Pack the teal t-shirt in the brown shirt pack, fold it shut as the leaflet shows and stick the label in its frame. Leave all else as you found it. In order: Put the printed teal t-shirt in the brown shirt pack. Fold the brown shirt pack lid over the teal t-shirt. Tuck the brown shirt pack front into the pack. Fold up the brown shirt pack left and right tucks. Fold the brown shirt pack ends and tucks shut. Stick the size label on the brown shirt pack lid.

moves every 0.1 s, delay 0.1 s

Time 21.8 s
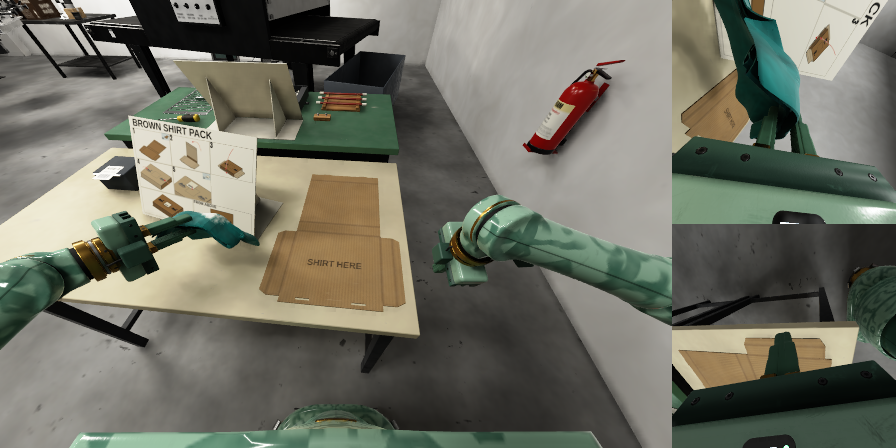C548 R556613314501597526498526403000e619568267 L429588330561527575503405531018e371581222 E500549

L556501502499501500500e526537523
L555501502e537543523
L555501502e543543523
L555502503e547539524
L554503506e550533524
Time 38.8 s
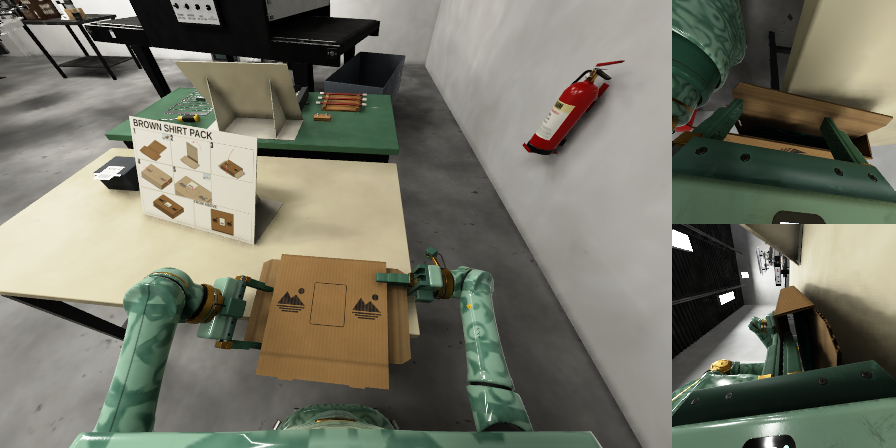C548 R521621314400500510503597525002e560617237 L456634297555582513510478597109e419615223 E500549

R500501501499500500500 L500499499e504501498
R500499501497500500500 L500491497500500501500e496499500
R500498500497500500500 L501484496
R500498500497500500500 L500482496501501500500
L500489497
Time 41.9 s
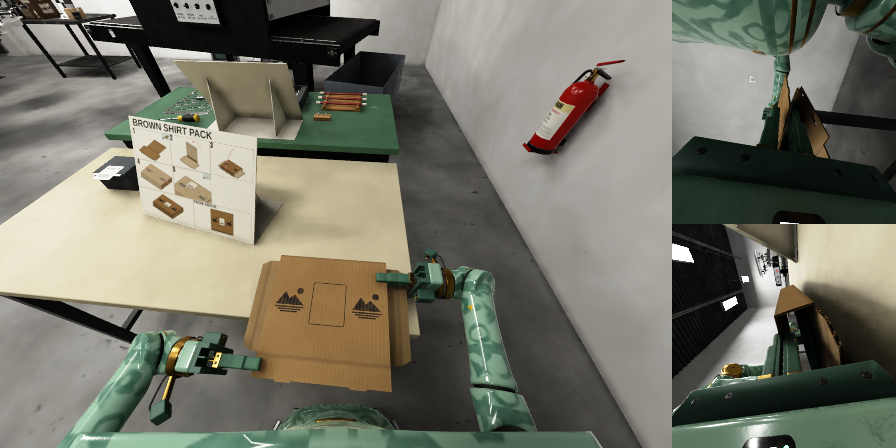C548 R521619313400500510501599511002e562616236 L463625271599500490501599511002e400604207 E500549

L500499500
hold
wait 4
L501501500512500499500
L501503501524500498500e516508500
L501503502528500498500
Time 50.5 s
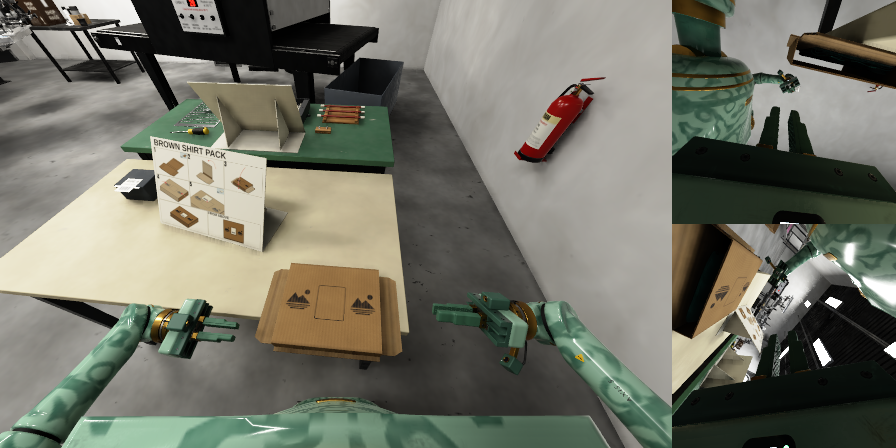C548 R546612290401500511492436424013e610594214 L443631288599500489511498599014e389601228 E500549

hold
R500499499
R500500499499500500500
R500511496493505503500 L498504499491497500500
R500526492485511506500 L495510499478494499500e503501494
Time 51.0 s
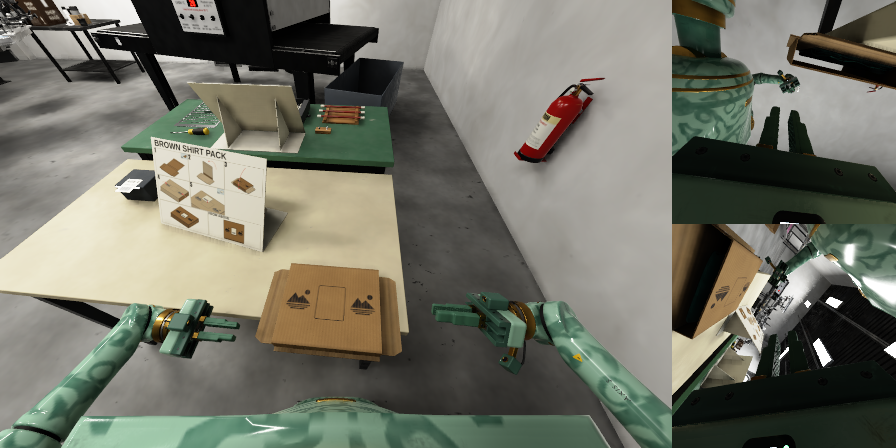C548 R546612290401500512491435425013e609594212 L443631288599500490510499599014e389601227 E500549

R500535488479514507500 L492513498471492499500e507504492
R501537487478515507500e472510469 L492514498469492499500e507504491
R501538488478516507500e466512469 L493514498469492498500e504502491
R500538489478516508500e465510472 L493514499469492498500e501500492
R500538490478515508500e470507479 L493514499469492499500e503501492
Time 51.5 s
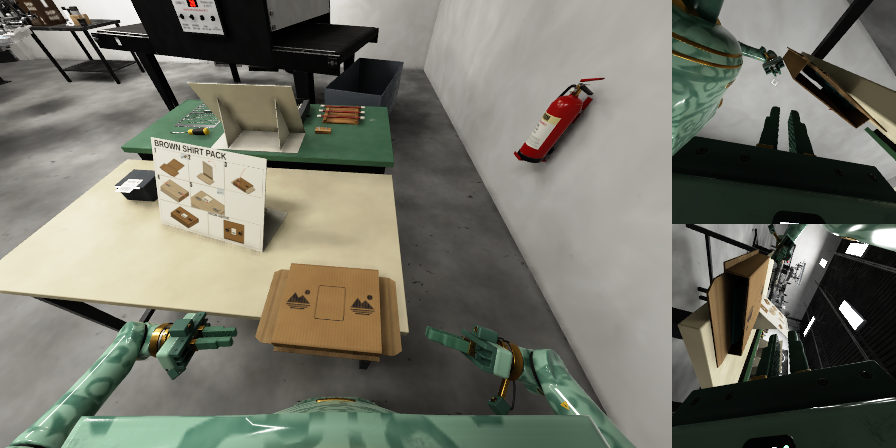C548 R546632284408496539487410458013e594599198 L439639287600497505497551586014e391602222 E500549

R499539492477515507515e468507482 L495515500469492499514e506503491
R497540497478511503500e475507490 L498515503471491498500e510505491
R496541501479506497500 L499515506473489498500e513507490
R497529503485502496500 L501516508473488498500e511505490
R499513501 L503516509473488498500
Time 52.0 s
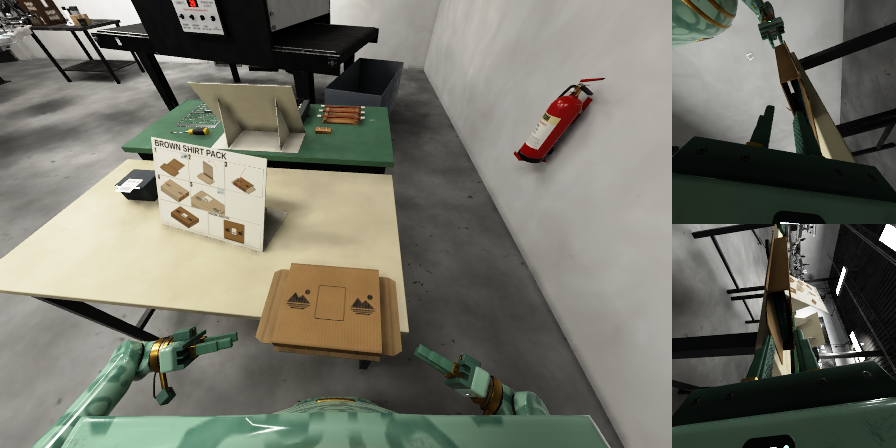C548 R545651282417507556488401496028e585602194 L438646288598501521488586549028e395604218 E500549

R500502500 L503516510474488498500
R500499500500500499500 L503516510474487498500
L502512506481491499500
L501505502493496500500
L500501501499499500500
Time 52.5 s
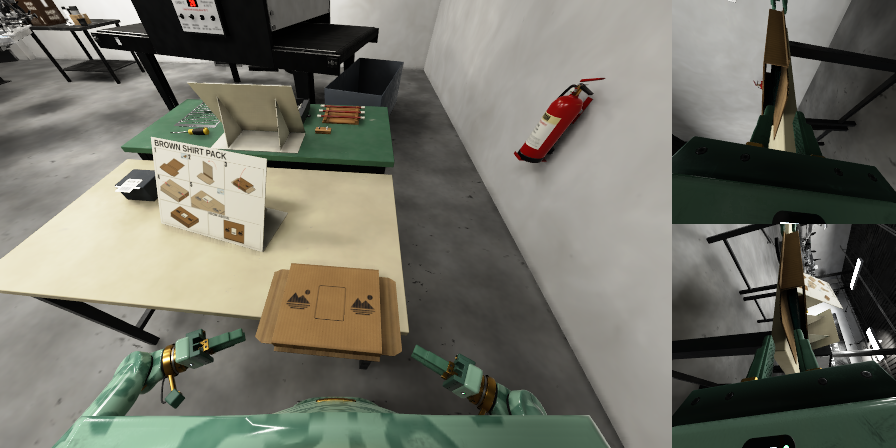C548 R545654282418512556486401502028e585603195 L439655293592513538486599501028e397604215 E500549

hold
R499500500 L500499500
R488501507500500499500 L513500505500500502500
R472502516500500497472 L530501512500500503472
R474501516500500497500 L528501512501500503500
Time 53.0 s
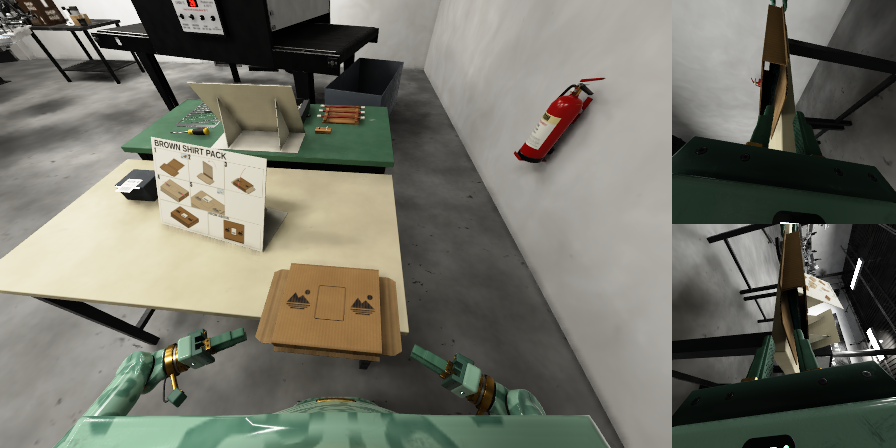C548 R541655284418513556485401502028e582604196 L443655295591514538484599501028e399606215 E500549

R488500507 L512500506
hold
L504501498
hold
hold
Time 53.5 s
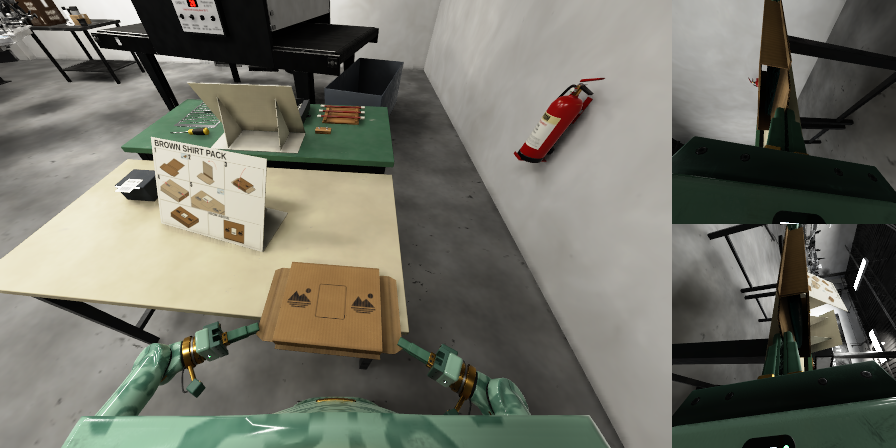C548 R537655287419515556483401502002e581605197 L448655297591515539483598502002e400606215 E500549

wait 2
R496499500498499493500 L504500498500501507500
R496498500497499483500 L505499498501501517500
R496497499498499478500 L505497498501501522500
R495497499498499477500 L505497498501501523500
R495498501497499476500e514491498 L506498500502501525500
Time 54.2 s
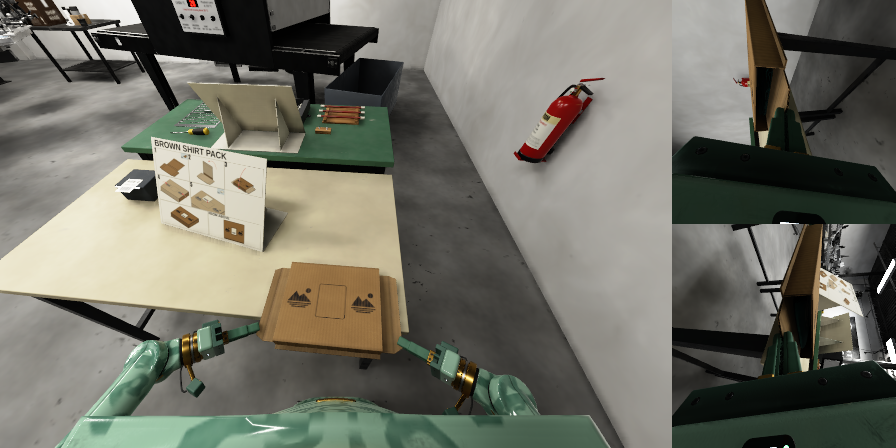C548 R536654287425536556460409505002e588600193 L448654297584536540459591503002e395601210 E500549

R494497504497498474500e496500498 L507499503502502526500e486490500
R494498507497498472500e476510498 L509498506502502527500e493497505
R495499509497499471500e461517500 L510499507502502528500e505506505
R496500514496499471500e455521508 L511499511502502529500e519517509
R497500521496500472500e453524521 L511501518502501529500e531526518
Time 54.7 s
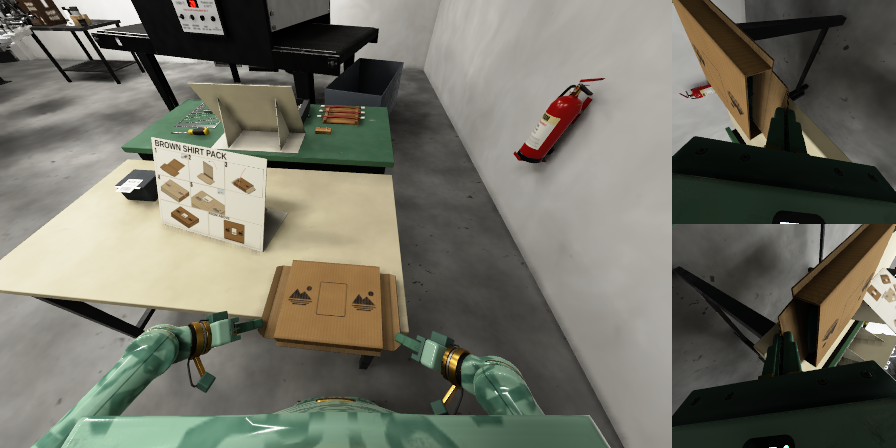C548 R536652290453571552419441508002e576605193 L449652300556571542420559508002e394601211 E500549

R498501526497500472500 L511502525502500530500
R499501527497500471500 L510502527501500530500
R499501526497500473500 L509503525501501528500
R499501525498500475500 L508504524501501525500
R500501523498499477500e480508533 L508505523501500523500
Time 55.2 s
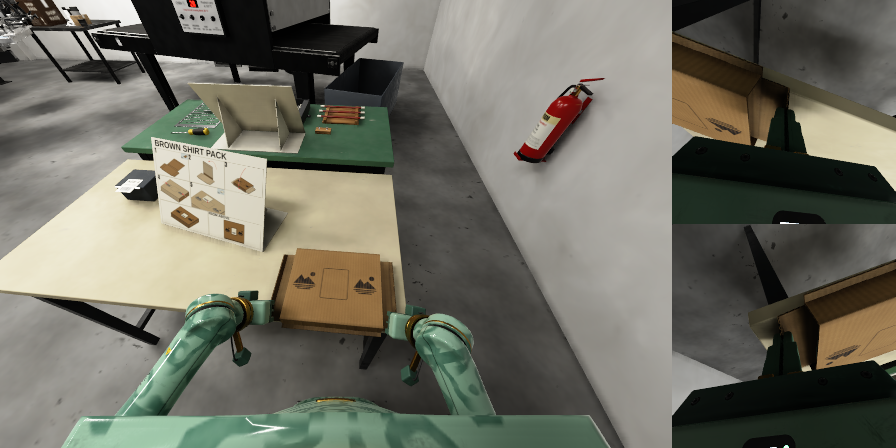C548 R536652303497588547401491511002e553614209 L454651312512588546401508509002e415614226 E500549

R500501523498500478500e491507536 L507505523502500523500
R501502523498500478500e496506538 L506506522501501523500
R502502523497499477500e496504539 L506506522501501523500
R499497518498499482500e495502531 L507502518501500518500
R494490510e496501520 L509495509500500509500
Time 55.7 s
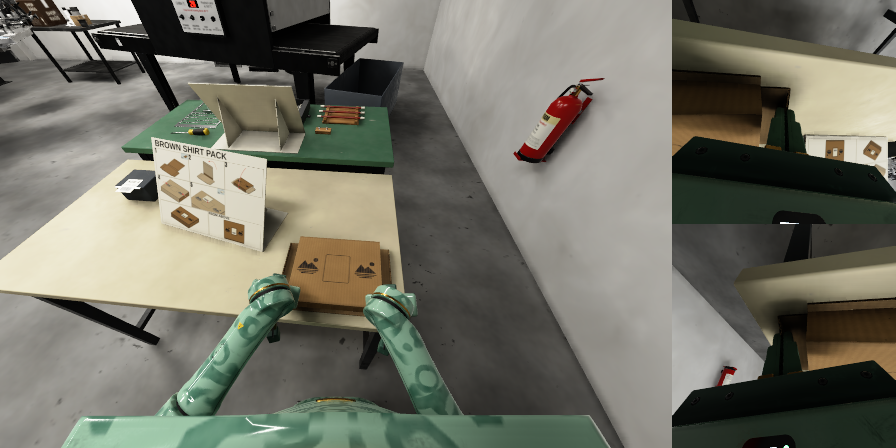C548 R537652315535583543406534510002e550617228 L458651324475583550406466509002e431617239 E500549

R488487504500500499500e498500512 L512489501
R485487501e499499510 L515488497
R484490500e498499508 L516491497
R485495500500499505500e499500505 L516496498499501496500
R487499500e501500503 L513499498500501495500
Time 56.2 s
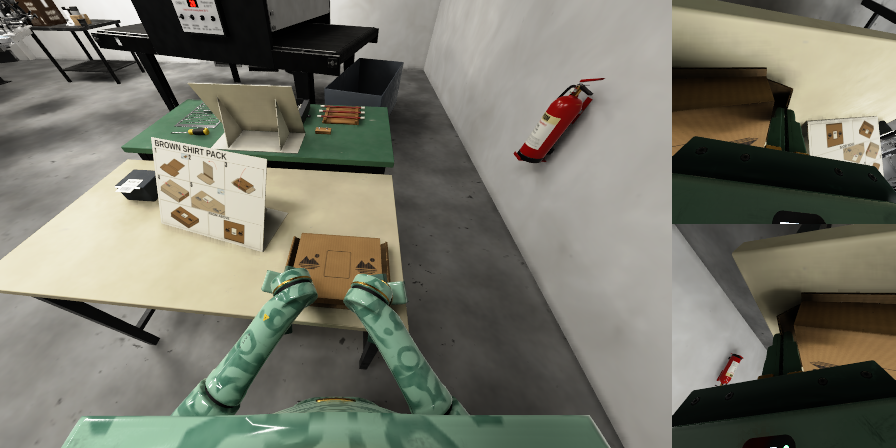C548 R533646317540581542409540510002e549617234 L462646325469581550409460509002e437617241 E500549

R491502500
R496505500501500509500 L505504499499500491500
R501507499502500518500 L500507499498500482500
R505509499502500524500 L496509499497500477500
R506510499502500525500 L494509499497500475500
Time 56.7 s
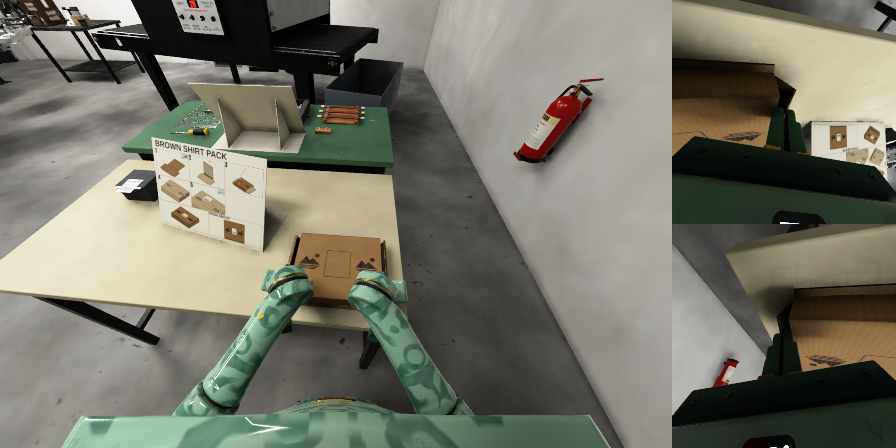C548 R534646317527586544404525510002e555617231 L461646325483585549404475509003e432617239 E500549

R506510499502500525500e534499485 L494509499497500475500
R506509499502500525500e536497486 L493508499497500476500
R504506499502500519518e527497488 L495506499498500481517
R501503499501501510500 L498504499499500489500
hold
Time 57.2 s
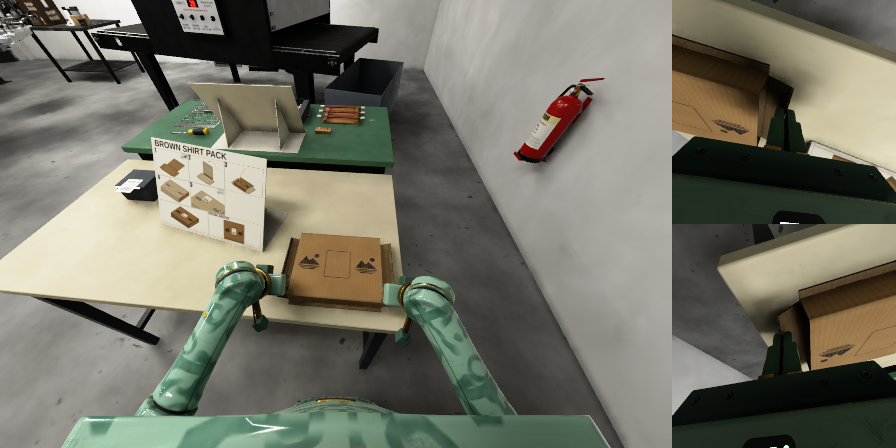C548 R538649316493588548401487510020e569616224 L458649325515588546401512509020e422616234 E500549

hold
hold
hold
R500494496 L499494497
R502483491 L497483491
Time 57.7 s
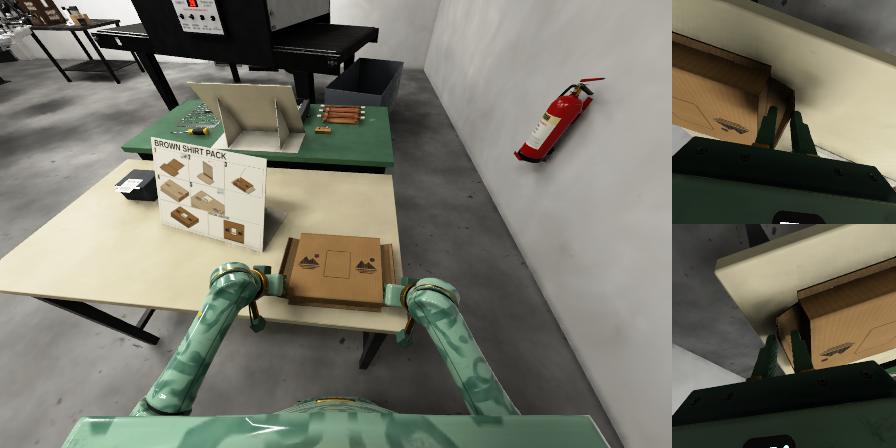C548 R538649316492587548402486511020e569616224 L457649325517587546401514509020e421616234 E500549

R503481490 L496482490
R502490494 L497491495
L499498499
hold
hold
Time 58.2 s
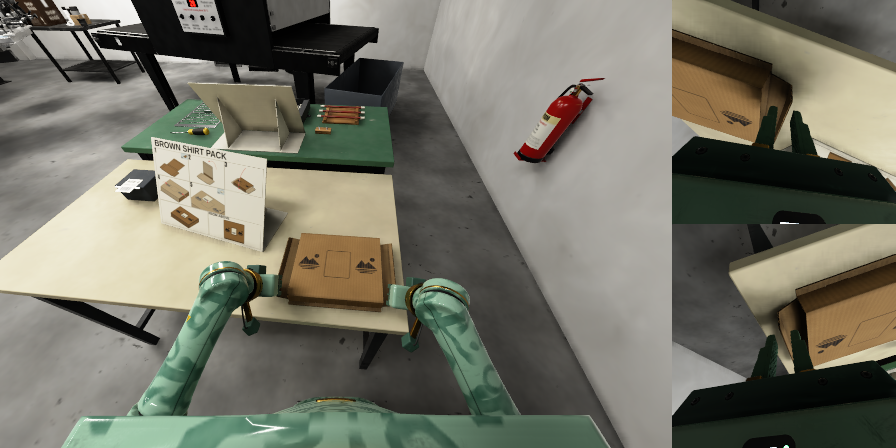C548 R538643313492587548402486511020e568616221 L456643322517587546401514509020e421616232 E500549

R509498508494487495540 L493498509495513506540
R518496516488475491500 L486496519490525511500
R520497521486470489500e517496552 L483497524488530513500
R517497519487469489500 L485497521489530513500
R513497515495469493500 L490497516496530508500
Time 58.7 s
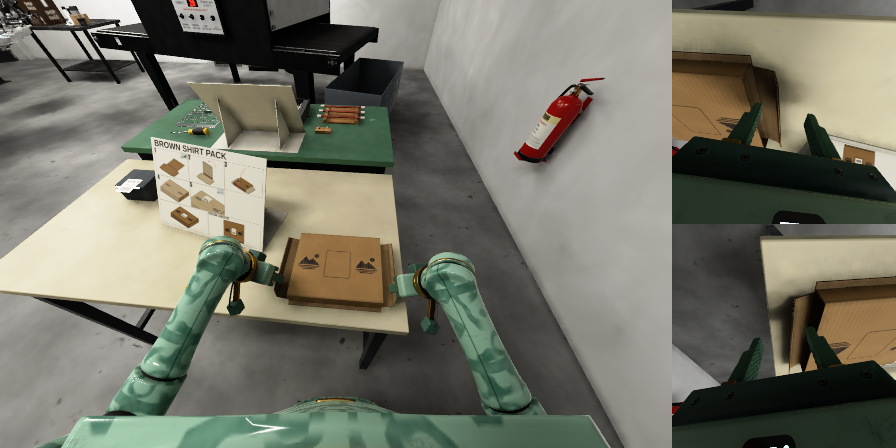C549 R545642319491595530403498477060e574614240 L451642329515595528409502542060e415611252 E500549

R509499513503469498500 L494499513504531502500
R505502511507469500500 L498502512507532498500
R502502511509469501500 L500502511508531498500
R501503511509468501500e517492503 L500502511508531498500
R501503511508468501500e513493505 L500502511508531498500
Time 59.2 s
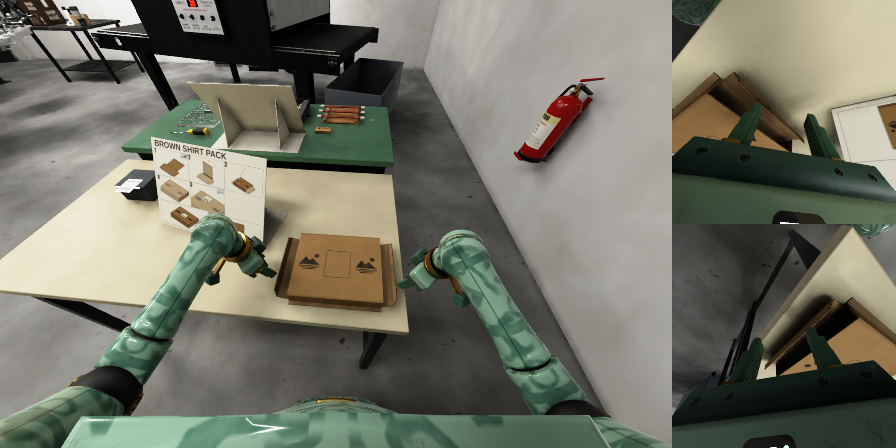C548 R548643326478593528432506427060e587609245 L449643337527594523448494585060e407606259 E500549

R500502511508469501500e512493508 L501503511508531497500
R500503510508469501500e511493509 L501503511508532498500
R500504510508468501500e507493510 L502504510508532498500
R498505510509470502500 L504505509509529496500
R493509507514479510500 L508509506512521488500
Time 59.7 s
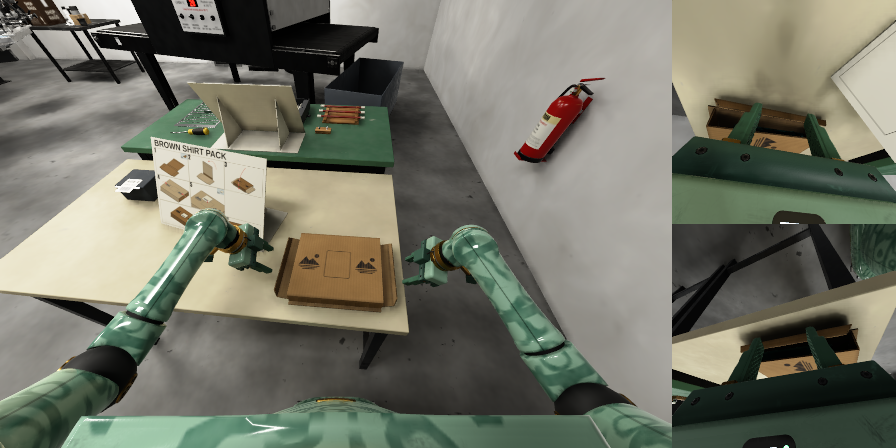C548 R548645332461589523484518403060e591606251 L450645343543589515503482598060e406603265 E500549

R491511504517489517500 L509511504514511481500e509512486
R495507501512496513500 L505507501510504486500
hold
R500500501 L500500500501500499500
hold
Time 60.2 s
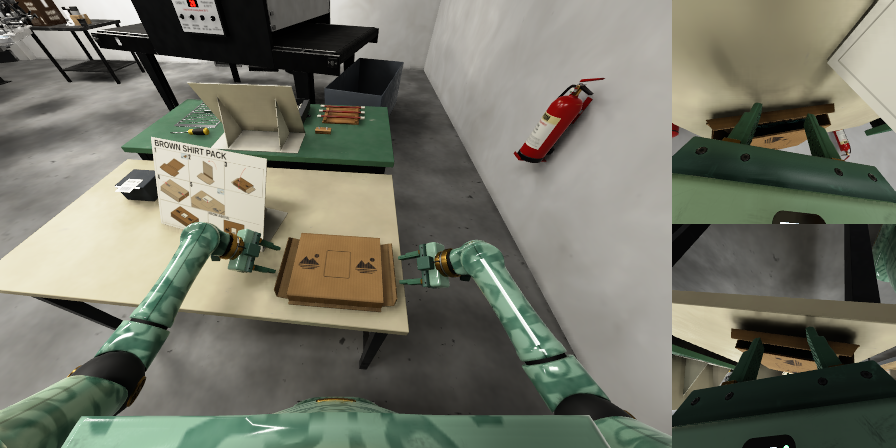C548 R546648334443576531494534406060e590608245 L453648344562576520513465593060e409606262 E500549

hold
hold
hold
R498502501501504498500 L501503500500494505500
R495505502502509496500 L502506499500488510500
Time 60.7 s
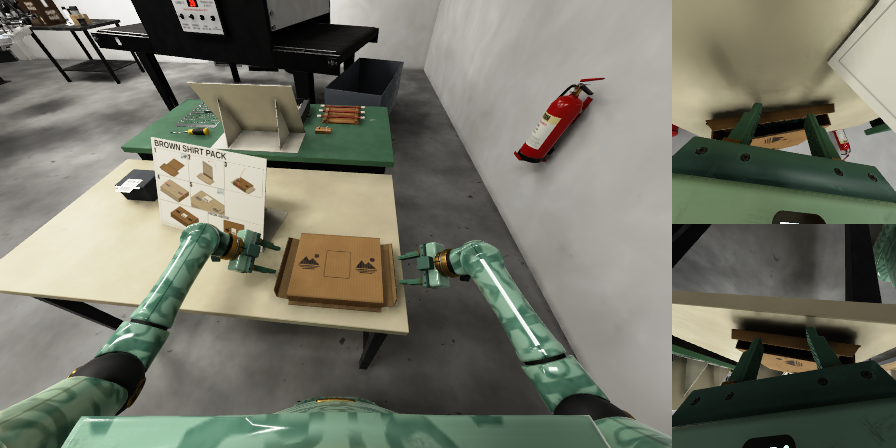C548 R546648334444576532494535406060e589609244 L453649344561577520512465593060e409606260 E500549

R494506502502511496500 L503507498500485512500
R495504503502510496500 L503506499500486511500
R495503502502505497500 L504504500501492506500
R495501501502500499500 L505501500502499500500
R495499501502497502500 L506499500502506492500
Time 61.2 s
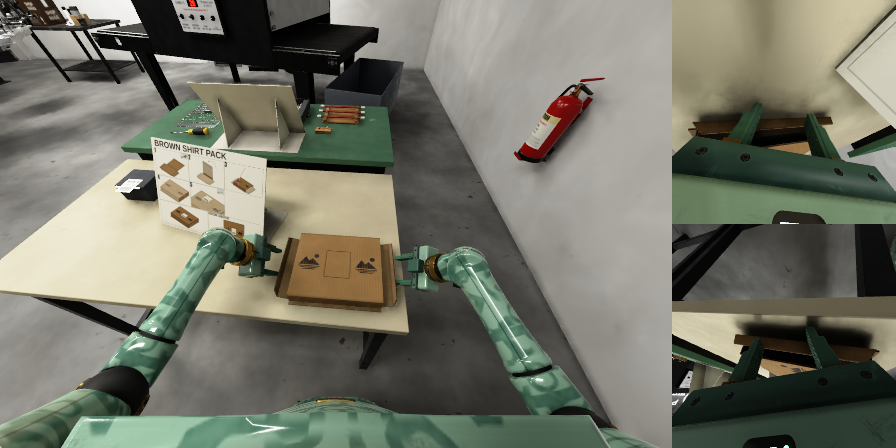C548 R543651335454578542483538409060e584611242 L454651344543585532499466594060e411609257 E500549

R496498501503495505500 L506498501502510486500
R496497501503493506500 L506496502502510487500
R496498501502494506500 L506496501503509490500
R498498501 L504497500502506494500
R499499500501499501500 L502498500
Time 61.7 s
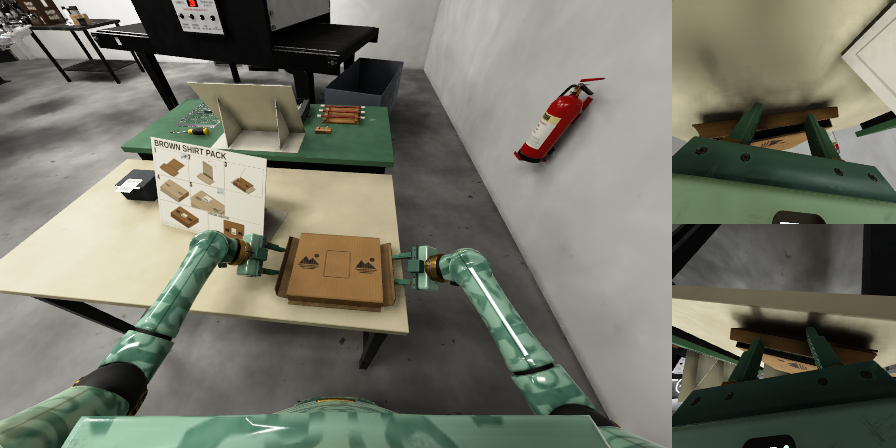C548 R541650336443572540488541410060e586610242 L457650344563573526507462592060e410608259 E500549

hold
hold
R499502499498499496500 L502501499500502503500
R497503499496498491500e495500509 L504503499499504508500
R495503500496496487500 L506503500501505512500
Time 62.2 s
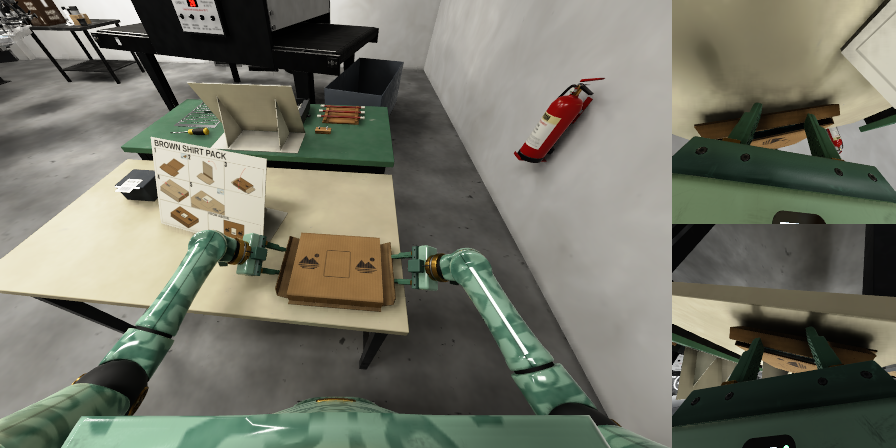C548 R541650336446574539491541409060e585610244 L458650344561575524510462592060e410607260 E500549

R492503500496495485500 L508503500502505515500e508500506
R491504500496496483500 L509503500502504518500e511501506
R491505500497497483500 L510504499502502518500
R492505500497499489500 L509504499501500511500
L509504499500500503500
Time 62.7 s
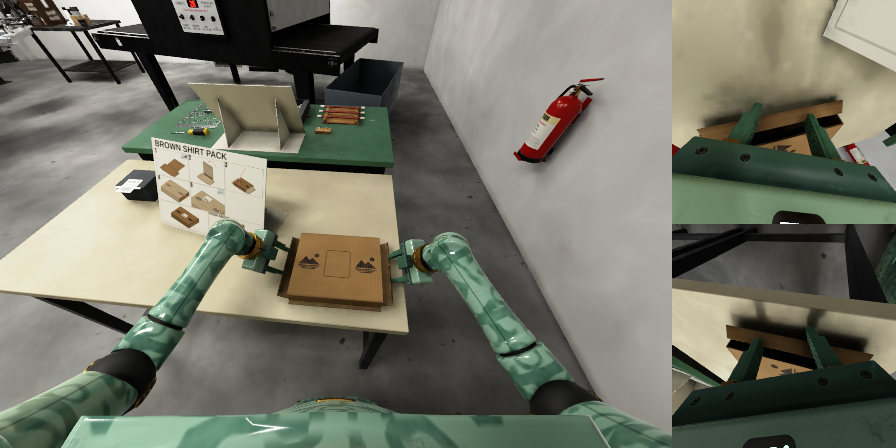C548 R540650337469589533509537408061e583610252 L459650345537590525528464589060e413607264 E500549

hold
hold
R492504500495501504500 L509503499494500498500
R491503499491502505500 L510502498488501498500
R489503499489500502500 L512502498487501500500
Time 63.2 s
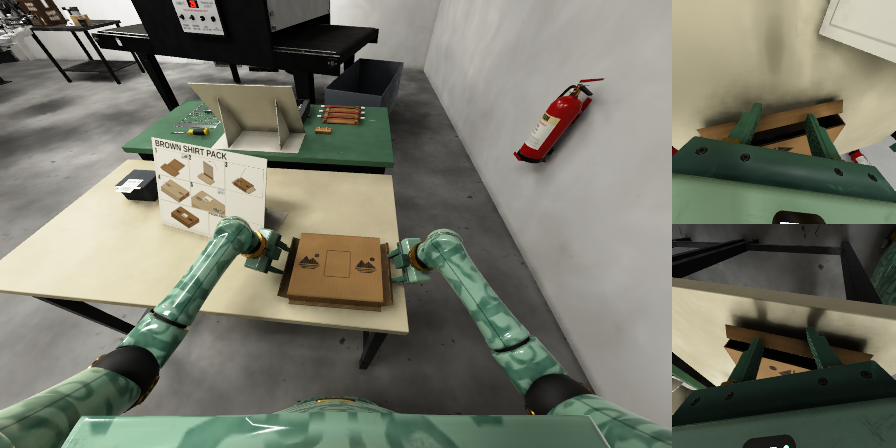C548 R540650337469590530510534407061e583609254 L459650345535591521530468590061e414605267 E500549

R488505499488498497500 L512504497488500504500
R490504499490498491500 L511504497491499510500
R493504499492500488500 L511505498494497513500
R495505499495501491500 L509505498496497509500
hold
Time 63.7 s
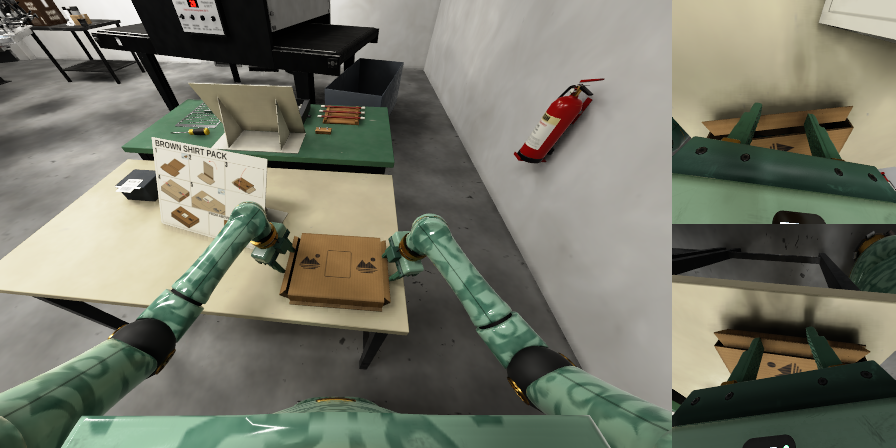C548 R537649337481597516515519403061e578607264 L462649344519598508534485593060e420602276 E500549

R497506499497501500500
hold
hold
R498506499497503498500 L508505498498498502500
R498506498498506495500 L510504498497497505500
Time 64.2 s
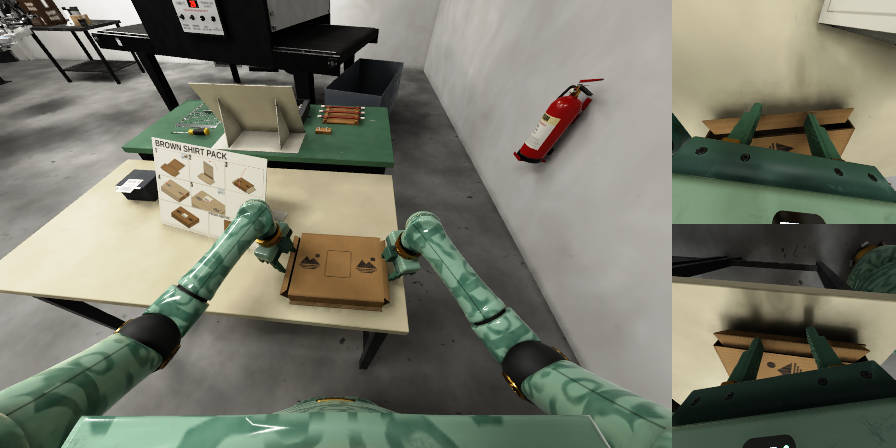C548 R537649337484597516515518403061e577607264 L462649344516598507535488593060e420602276 E500549

R497505498498507494500 L510504498497495506500
R496505498498507494500 L509504497499492506500
R495505498498508494500 L508504497501491504500
R495505498499507494500 L507505497502491502500
R496506498499505496500 L506506497501493501500
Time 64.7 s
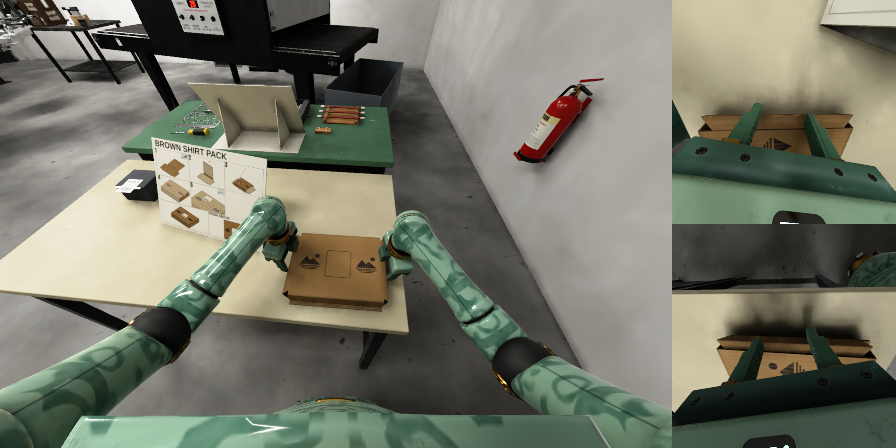C548 R536648337498598517507518402060e573607266 L463647344503600509526491596060e424601278 E500549

hold
R497507498 L508506497500498498500
hold
hold
hold
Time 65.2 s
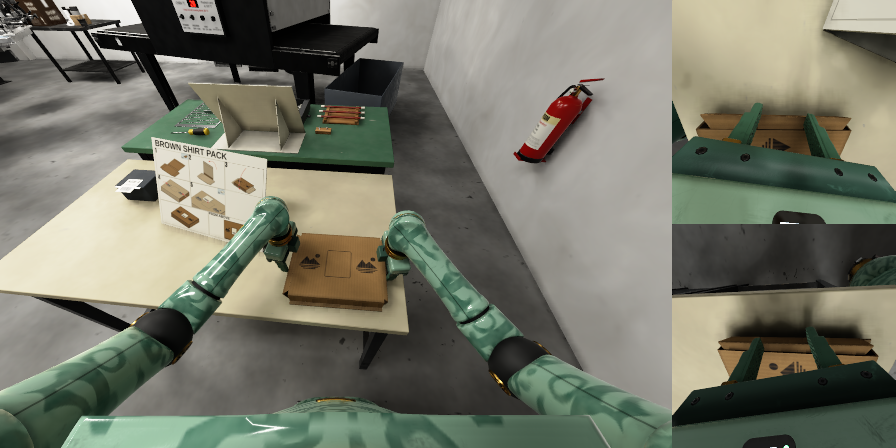C548 R536648337500598517506517402060e573607266 L463647344502600509524491597059e424602278 E500549

hold
R496507498498503501500 L508506497501496498500
R496507498498505501500 L509505497501494499500
R496507498498506501500 L510504497501493499500
R497507498497505501500 L509505497501493498500
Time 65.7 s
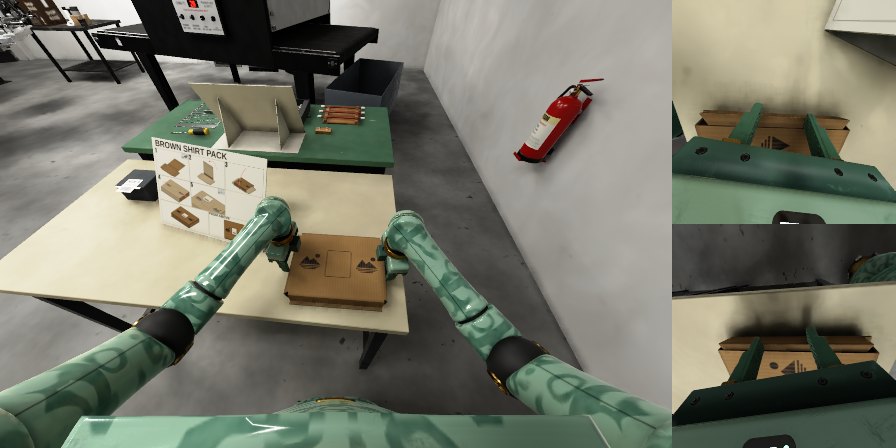C548 R536648337500599517502517401060e572607266 L464646344500599510519490598059e426602278 E500549

R497507498497504501500 L507506497
L504506498501497498500
L497502498504498498500
L490499499508499498500
L489501501513500498500
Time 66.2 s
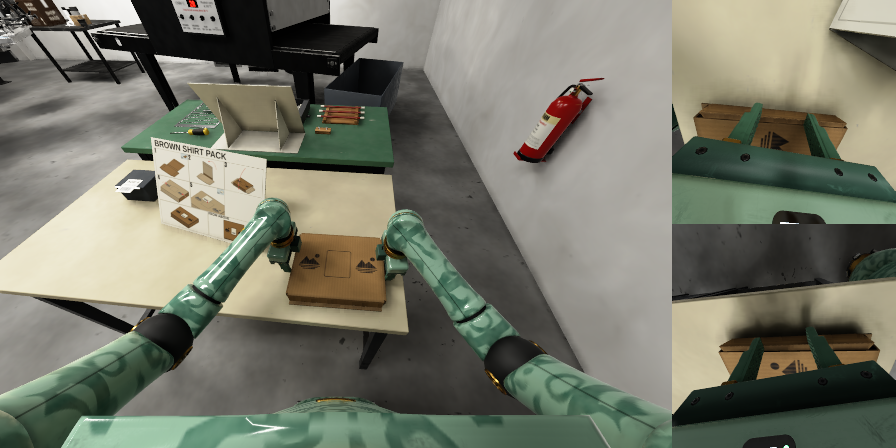C548 R535648336500599516500516401060e571607266 L463646343502599516515484598060e422603274 E500549

R498507498498502500500 L493504502516500497500
L498504502512500498500
hold
hold
L500500500
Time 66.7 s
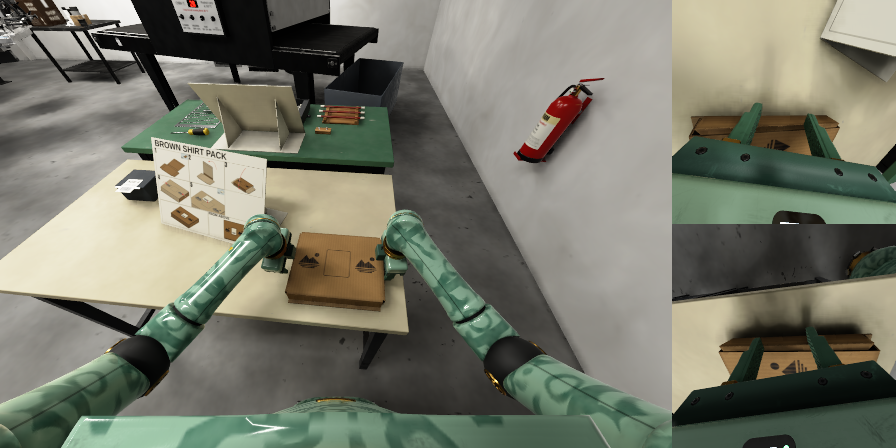C548 R535648336500599517499517401060e571607266 L461647344505595531515468594060e417606268 E500549

L500500500
R499504498502501500500 L503500500
R499501498506502500500 L506500500
R499498499509502500500 L508500500501499500500
R498496500511501500500 L509500499
R493496500507501500500 L510500498
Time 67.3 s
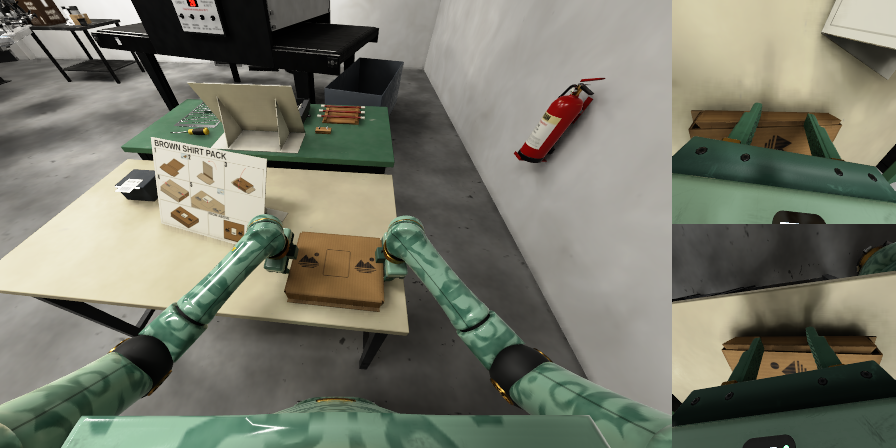C548 R535648336501596527497527404060e574609261 L463647343504595532514468594060e419606268 E500549

R491498501503502500500 L511500498
R492499501 L508501499
R496498499 L504500499
R507493497498500502500 L491495499498500499500
R518487494496501502500 L479488498495500499500
